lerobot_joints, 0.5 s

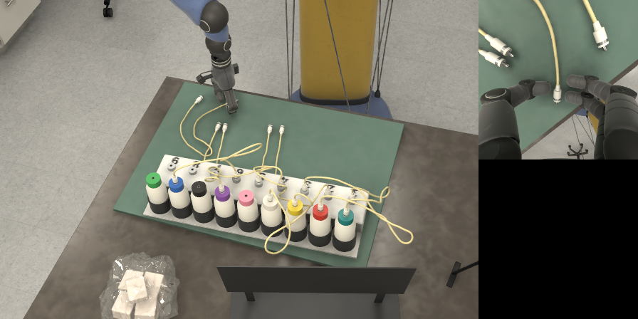R joints 100 56 -121 117 -67 -5 -56, 628 -358 17, 0 1 -100, -91 -42 0, 25, tips 0 -24 158, 15 23 160, -15 23 160. Torso joints 787. Base. Camera 2120 -38 1548, -63 -13 -77, -10 99 -8
{"j1.pos": 100.4, "j2.pos": 56.1, "j3.pos": -120.9, "j4.pos": 117.4, "j5.pos": -67.4, "j6.pos": -4.8, "j7.pos": -55.9, "grip.pos": 16, "thumb_x.pos": 0.0, "thumb_y.pos": -24.2, "thumb_z.pos": 158.3, "index_x.pos": 15.2, "index_y.pos": 23.2, "index_z.pos": 160.5, "middle_x.pos": -15.2, "middle_y.pos": 22.9, "middle_z.pos": 160.0, "t1.pos": 786.5, "forward.pos": 0.0, "left.pos": 0.0, "turn_left.pos": 0.0}

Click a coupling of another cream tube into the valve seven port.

{"j1.pos": 99.8, "j2.pos": 56.1, "j3.pos": -121.0, "j4.pos": 117.3, "j5.pos": -67.0, "j6.pos": -5.3, "j7.pos": -56.2, "grip.pos": 6, "thumb_x.pos": 0.0, "thumb_y.pos": -16.9, "thumb_z.pos": 158.2, "index_x.pos": 15.2, "index_y.pos": 14.5, "index_z.pos": 159.5, "middle_x.pos": -15.2, "middle_y.pos": 13.9, "middle_z.pos": 159.8, "t1.pos": 786.3, "forward.pos": -0.1, "left.pos": 0.0, "turn_left.pos": 0.0}
